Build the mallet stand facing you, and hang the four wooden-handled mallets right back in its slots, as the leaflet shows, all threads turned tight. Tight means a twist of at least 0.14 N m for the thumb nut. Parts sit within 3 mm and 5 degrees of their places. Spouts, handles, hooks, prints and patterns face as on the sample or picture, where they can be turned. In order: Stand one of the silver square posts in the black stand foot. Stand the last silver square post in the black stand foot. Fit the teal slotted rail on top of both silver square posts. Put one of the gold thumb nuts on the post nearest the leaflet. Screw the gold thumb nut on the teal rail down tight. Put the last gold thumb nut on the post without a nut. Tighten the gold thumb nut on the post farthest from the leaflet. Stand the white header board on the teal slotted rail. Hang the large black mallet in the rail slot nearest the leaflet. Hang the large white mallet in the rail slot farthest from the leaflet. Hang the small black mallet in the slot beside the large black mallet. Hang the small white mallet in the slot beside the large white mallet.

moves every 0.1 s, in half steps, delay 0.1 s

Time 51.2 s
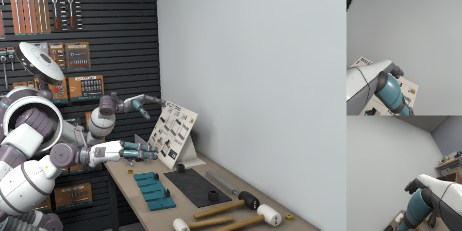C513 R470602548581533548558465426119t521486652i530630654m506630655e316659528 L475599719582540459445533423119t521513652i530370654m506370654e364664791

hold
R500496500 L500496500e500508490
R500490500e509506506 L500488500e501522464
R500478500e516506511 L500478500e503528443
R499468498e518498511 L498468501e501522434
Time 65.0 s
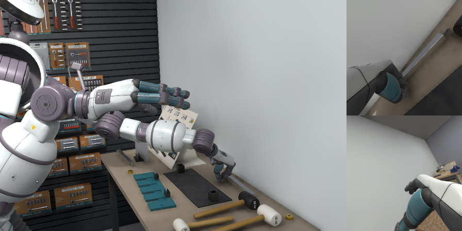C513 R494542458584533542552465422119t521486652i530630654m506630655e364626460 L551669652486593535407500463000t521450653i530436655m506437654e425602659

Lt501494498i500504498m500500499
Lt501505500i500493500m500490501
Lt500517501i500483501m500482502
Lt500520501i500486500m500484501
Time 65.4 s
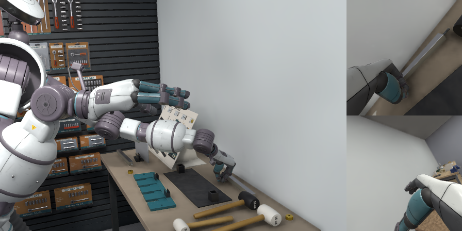C513 R494542458584533542552465422119t521486652i530630654m506630655e364626460 L551669652486593535407500463004t522454653i530430655m506430654e425602659

Li500484500m500485500
Li500492500
Lt500502500
hold
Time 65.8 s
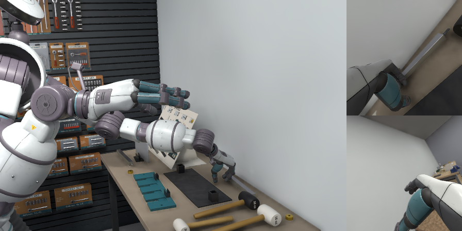C513 R494542458584533542552465422119t521486652i530630654m506630655e364626460 L551669652486593535407500464033t521469653i530416655m506415654e425602659

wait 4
L500496500
L500488500
L500476500
L500466500
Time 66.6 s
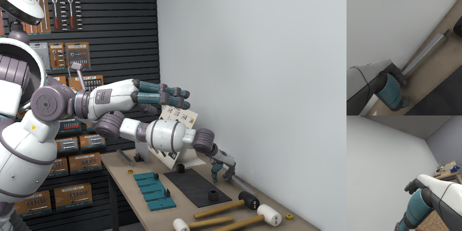C513 R494542458584533542552465422119t521486652i530630654m506630655e364626460 L551668652486593535407500464034t521469653i530415655m506415654e425601660

L500462500
L501464502
L500472500e504490512
L500482500
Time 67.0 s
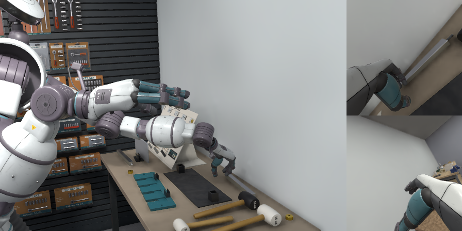C513 R494542458584533542552465422119t521486652i530630654m506630655e364626460 L551661652486593535407500464034t521469653i530415655m506415654e425600663

L500492500
hold
L500498500
hold
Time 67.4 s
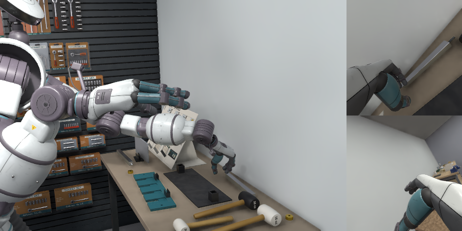C513 R494542458584533542552465422119t521486652i530630654m506630655e364626460 L551659652486593535407500464034t521469653i530415655m506415654e425599663

hold
hold
L505498494499500498500t500499500i500501500m500502500
L511494484496502495500
L523486471493504490500
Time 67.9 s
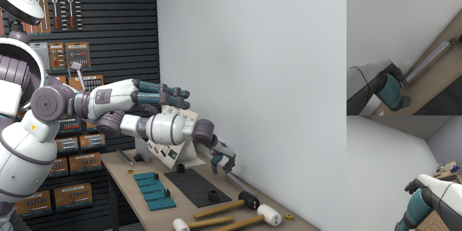C513 R494542458584533542552465422119t521486652i530630654m506630655e364626460 L551659651487593534407500464033t521469653i530416655m506415654e425599663

L532480459491506484500t500499500
L541474445487508480500
L545474439486510478500
L543482443486510481500
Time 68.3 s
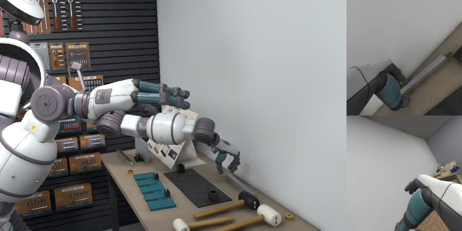C513 R494542458584533542552465422119t521486652i530630654m506630655e364626460 L559654642498596528406508467031t522468653i530416655m506416654e426600659

L538492454488508484500e508494484
L527508473492504489500e510492490
L520518487e509488496
L513526498e509490498
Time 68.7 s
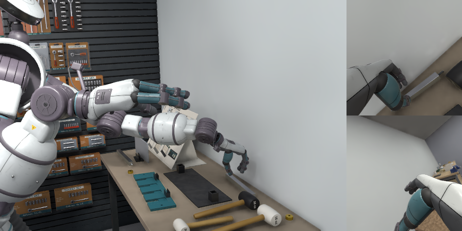C513 R494542458584533542552465422119t521486652i530630654m506630655e364626460 L566654634509597521405515471031t522468653i530416655m506417654e428598657

L508522501e507490500
L504516502e503494500
L504508502e502496499
Le499500498
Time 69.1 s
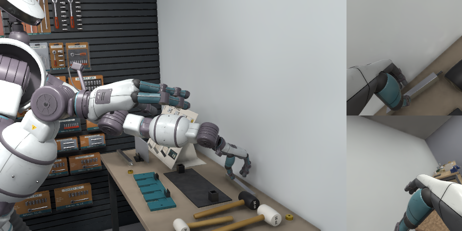C513 R494542458584533542552465422119t521486652i530630654m506630655e364626459 L568658634509597521406515471031t522468653i530416655m506417654e430596656

hold
hold
hold
hold
hold
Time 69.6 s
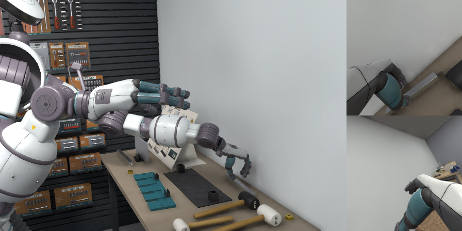C513 R494542458584533542552465422119t521486652i530630654m506630655e364626459 L568658634509597521406515471031t522468653i530416655m506417654e430596656

L504510499
L510520500499502498500e508488494
L512536499e512482493
L510542503e514480492
L504546499e510488487
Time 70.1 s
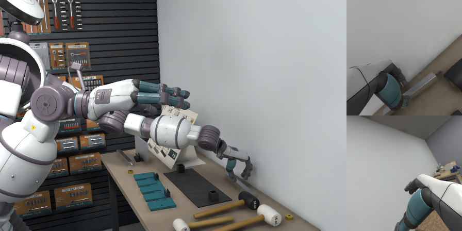C513 R494542458584533542552465422119t521486652i530630654m506630655e364626460 L570662634510597521405516472031t521468653i530416655m506417654e432593654

L500534500e507492492
L495518496498500501500e503494500
L489510496499500506500e504492505
L489506496495500514500e513480500
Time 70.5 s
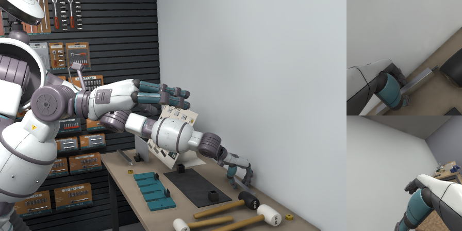C513 R494542458584533542552465422119t521486652i530630654m506630655e364626460 L570668634509597520405515471031t521468653i530416655m506416654e433592653

L490506497494500519500e521468492
L494502499494500519500e523464483
L496502498495500516500
L497500500497500510500
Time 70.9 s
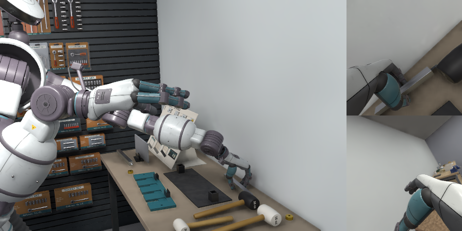C513 R494542458584533542552465422119t521486652i530630654m506630655e364626460 L567670634498598517404503471031t521467653i530416655m506416654e437586651

hold
hold
Lt500499500i500503500m500501500
Lt500495500i500506500m500505500
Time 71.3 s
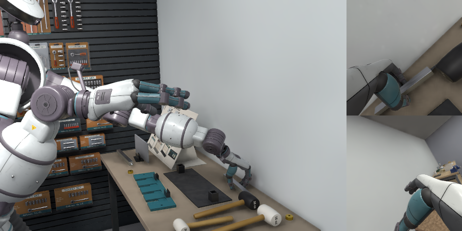C513 R494542458584533542552465422119t521486652i530630654m506630655e363626460 L567669634496599517404501471031t521467653i530416655m506416654e437586650

Li500506500
Lt500496500i500507499m500505500
Lt500496500i500507499m500505500
Lt500501500i500501500m500505500
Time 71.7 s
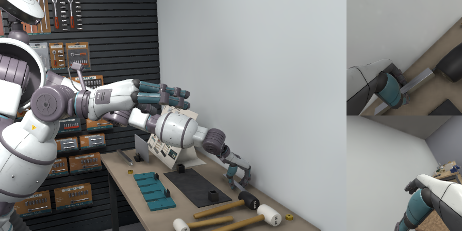C513 R494542458584533542552465422119t521486652i530630654m506630655e364626460 L567669634496599516404501471021t522463653i530422655m506421654e437586650

Lt500499500i500501500m499500500
Lt501485496i499509497m500503498
Lt503471490i499518493m500507496
Lt505462484i499524490m501512495
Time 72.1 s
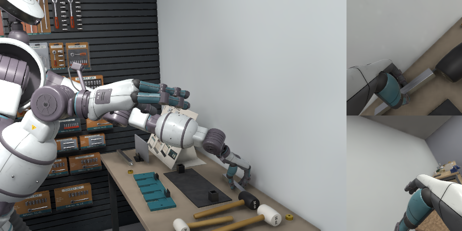C513 R494542458584533542552465422119t521486652i530630654m506630655e364626460 L567669634496599516404500471018t521462653i530424655m505423654e437586650

hold
Li499525490m501512495
hold
hold
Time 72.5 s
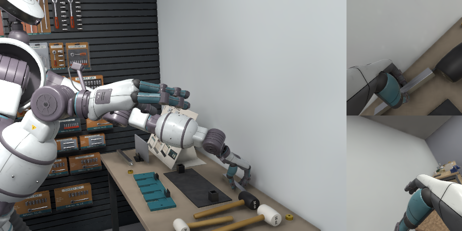C513 R494542458584533542552465422119t521486652i530630654m506630655e364626460 L567669634496599516404501471016t521460653i530424654m506423654e437586650

hold
L500496500e504492509
L498488501e505488516
L497470502e501486529
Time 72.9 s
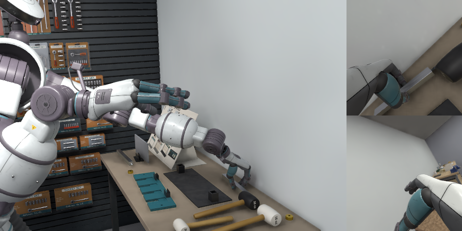C513 R494542458584533542552465422119t521486652i530630654m506630655e364626460 L567669634496599516404501471016t521460652i529424655m506423654e437585652

L494452502
L487436500494500499500t504465486
L481430494490500497500
L477434492481498494500
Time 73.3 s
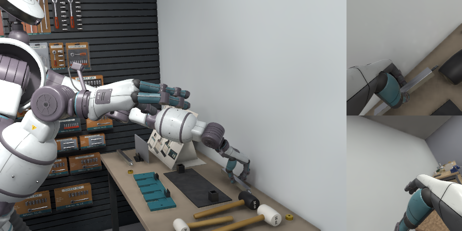C513 R494542458584533542552465422119t521486652i530630654m506630655e364626460 L566661633496599515404501471016t521460653i529424655m506423654e437583658

L473444487474498492500
L470456487467498489500e462518576
L471460484463498487500e456522572
L472466486460498487500
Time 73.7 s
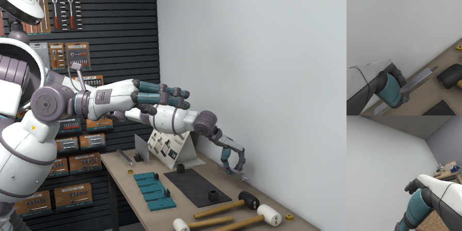C513 R494542458584533542552465422119t521486652i530630654m506630655e364626460 L560649630503600497405502470016t521460653i529424655m506423654e428586677

L472470486459498488500
L472474486459498488500
L475474486460498487500
L475476486460498487500
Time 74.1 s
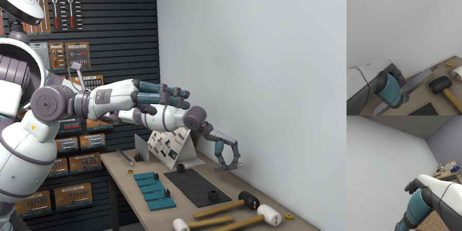C513 R494542458584533542552465422119t521486652i530630654m506630655e364626460 L555642625512595470405502468016t521460653i529424655m506423654e418594686

L475476486460498487500
L474478485462498489500e452534526
L475480483462498489500e454532522
L477478482460500487500
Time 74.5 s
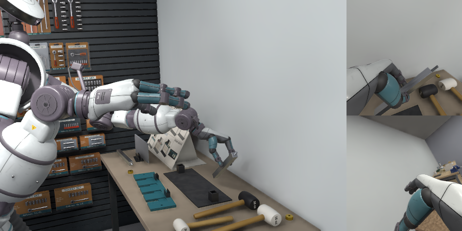C513 R494542458584533542552465422119t521486652i530630654m506630655e364626460 L550637621520582447406501466016t521460653i529424655m506423654e409601691

L475480483460500487500
L475478483460498487500
L475478483460498487500
L474478482460498487500
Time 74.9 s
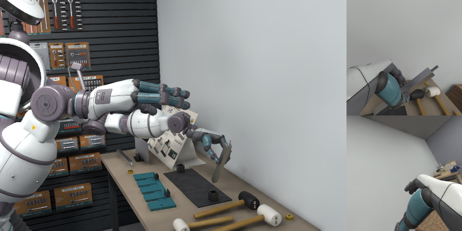C513 R494542458584533542552465422119t521486652i530630654m506630655e364626460 L546632617527563428406500465016t521460653i529424655m506423654e399609693

L473476480460498487500
L472472479460498487500
L471474477462498486500e463528497
L473474477465498486500e469524498
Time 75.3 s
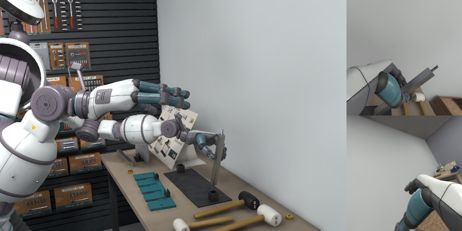C513 R494542458584533542552465422119t521486652i530630654m506630655e364626460 L541626612533539414407499464016t521460653i529424655m506423654e391616692

L475482479467500489500e473518497
L481492484475500493500e482512499
L487504490484500495500
L492516493
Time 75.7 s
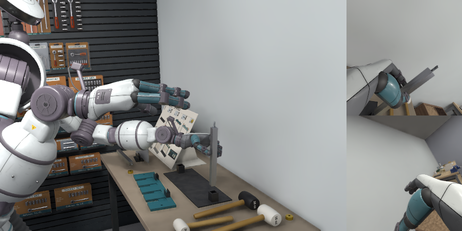C513 R494542458584533542552465422119t521486652i530630654m506630655e364626460 L537622609536521409407498463016t521460653i529424655m506423654e387619691

L498522497
L500516497
L500510500498500501500
L500506500t503466486
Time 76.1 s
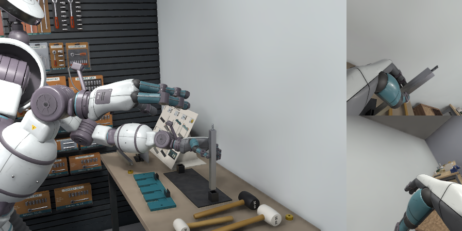C513 R494542458584533542552465422119t521486652i530630654m506630655e364626460 L536625608536517408407498463016t521460653i529424655m506423654e387618692

hold
hold
hold
hold
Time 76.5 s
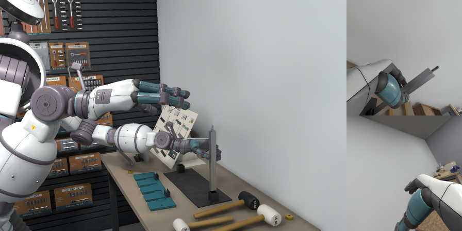C513 R494542458584533542552465422119t521486652i530630654m506630655e364626460 L536626608536517408407497463016t520460653i529424655m506423654e387618693

hold
L500502500
L500504500500498497500
L501508502
L500510500499498498500
L501508502499498498500
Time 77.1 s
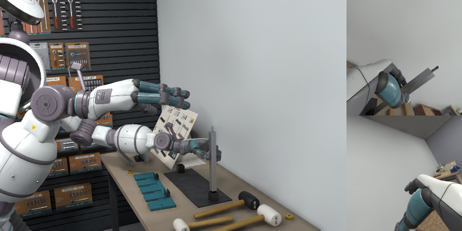C513 R494542458584533542552465422119t521486652i530630654m506630655e364626460 L536627608537517409408499462016t520460653i529424655m506423654e386618692

L500508500499498498500
L501508502
L500508500
L500510500
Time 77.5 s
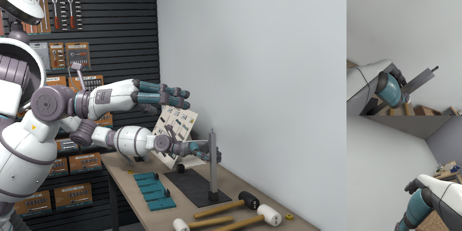C513 R494542458584533542552465422119t521486652i530630654m506630655e364626460 L537629608538516409408499461016t520460653i529424655m506423654e386619692

L500514500
L500500500
hold
hold
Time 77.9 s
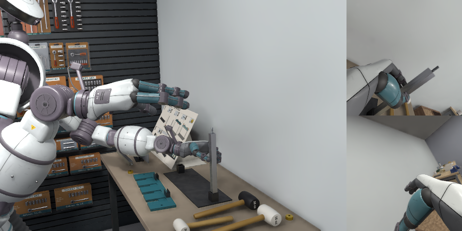C513 R494542458584533542552465422119t521486652i530630654m506630655e363626460 L536629609538516409408500461016t521460653i529424655m506423654e386618692

hold
hold
hold
L500494500
L501490502
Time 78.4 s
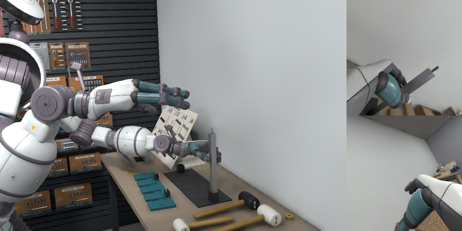C513 R494542458584533542552465422119t521486652i530630654m506630655e364626460 L536629608538516409408499461016t520460653i529424655m506423654e386619691

L500490500
L500494500
hold
hold
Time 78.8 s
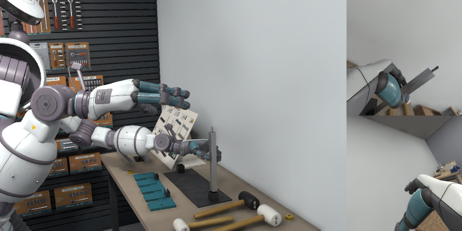C513 R494542458584533542552465422119t521486652i530630654m506630655e364626460 L537627608538516409408499461016t520460653i529424655m506423654e386620691

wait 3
L499502498
L499504498500500503500
L499508498
L500508500
L501508502
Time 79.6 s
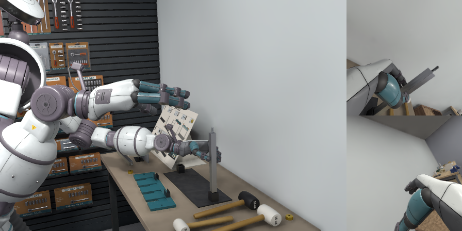C513 R494542458584533542552465422119t521486652i530630654m506630655e364626460 L536628608538516409408498461016t520460653i529424655m506423654e385620690

L500510500
L500512500
L500512500t505466486i501526489
L500510500
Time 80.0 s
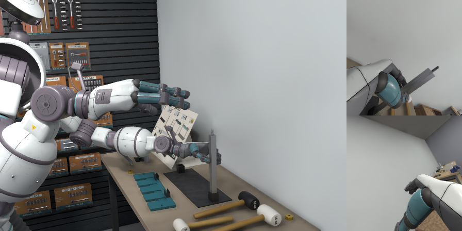C513 R494542458584533542552465422119t521486652i530630654m506630655e364626460 L536630608538516409408498461016t520460653i529424655m506423654e386619691

L500512500
L500512500i496524490
L500510500
L499510498
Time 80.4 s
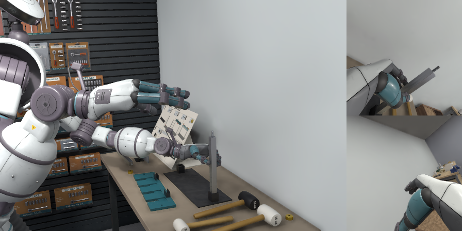C513 R494542458584533542552465422119t521486652i530630654m506630655e364626460 L536633608538516409408498461016t521460653i530424655m506423654e387618692

L499512498i499525489
L500512500
L500512500
L500512500
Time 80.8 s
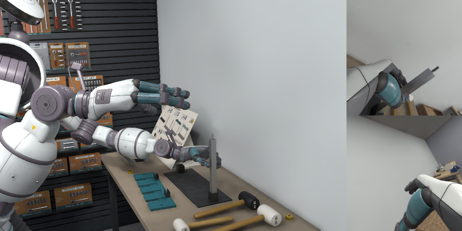C513 R494542458584533542552465422119t521486652i530630654m506630655e364626460 L536635608538516409408498461016t520460653i530425654m506423654e388617693

L500512500
L500510500498502501500
L499512498
L501510502
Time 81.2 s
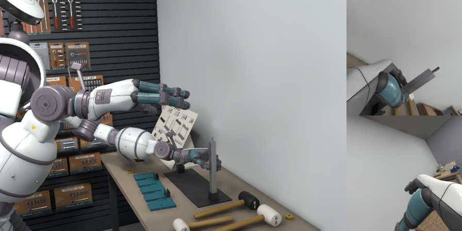C513 R494542458584533542552465422119t521486652i530630654m506630655e364626460 L536637608538516409408498461016t520460653i530425654m506423654e389614695

L498510497
L500500500
hold
hold
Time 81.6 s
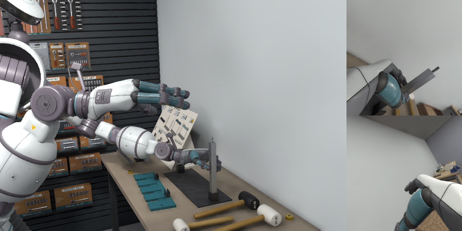C513 R494542458584533542552465422119t521486652i530630654m506630655e363626460 L536638609538516409408497461016t520460653i530425654m506423654e391611697

hold
L499500498
hold
Lt505472490i499520492m500510496
Lt502489497i500508497m500504498
